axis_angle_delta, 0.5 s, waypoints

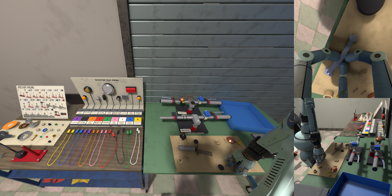R 246 -350 9, -3 0 -100, 100 -9 -3, 11, tips 0 -15 132, 10 6 132, -12 7 132. Base. Camera 58 208 739, 77 -2 -64, -3 -100 0

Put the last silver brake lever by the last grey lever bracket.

position: 0.0 0.0 1.8; rotation: 0.54 -0.53 0.65 0.8; gripper: 0.0; thumb: 0.0 0.4 -0.1; index: -0.2 -0.3 -0.2; middle: 0.4 -0.3 -0.2
base: 0.0 0.0 -0.1
